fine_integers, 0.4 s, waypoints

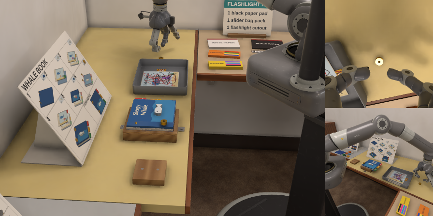R 782 31 57, 0 0 -100, 50 -87 0, 32, tips 0 -29 158, 30 124 157, 0 26 160, -30 125 157. Base. Camera -636 1039 804, 69 -50 -52, -59 -81 -1
78184,3117,5711,-30343,-8079,-47,3177,0,-2892,15752,3034,12448,15698,0,2615,15981,-3034,12470,15694,0,0,0

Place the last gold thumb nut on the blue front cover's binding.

78171,2929,791,-30342,-8075,-47,3186,0,-2902,15760,3034,12435,15695,0,2623,15972,-3034,12454,15710,-1,4,1
